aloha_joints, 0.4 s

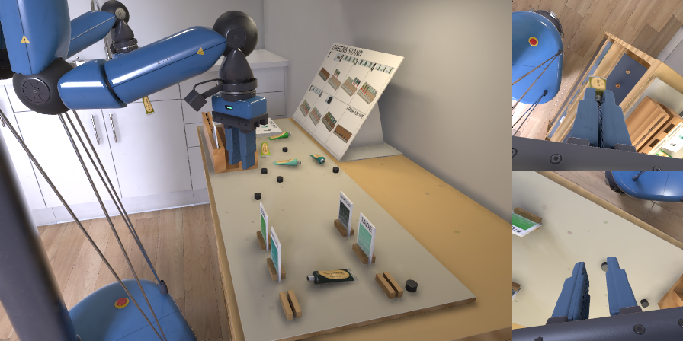R joints 29 -14 122 1 -108 -44, 310 -339 123, 0 1 -100, -26 97 1, 23. L joints 10 -24 136 4 -103 -99, 308 242 161, 17 -4 -99, 99 0 17, 8. Torso joints 778. Base. Camera -3 -861 387, 50 75 -43, 83 -56 -3
[0.177, -0.421, 2.376, 0.068, -1.795, -1.732, 0.08, 0.502, -0.243, 2.135, 0.011, -1.893, -0.761, 0.25, 0.778, 0.000, 0.000, 0.000]

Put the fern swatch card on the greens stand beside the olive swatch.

[0.176, -0.421, 2.376, 0.067, -1.795, -1.731, 0.00, 0.785, -0.165, 2.018, 0.001, -1.855, -1.716, 0.22, 0.778, 0.000, 0.000, 0.000]
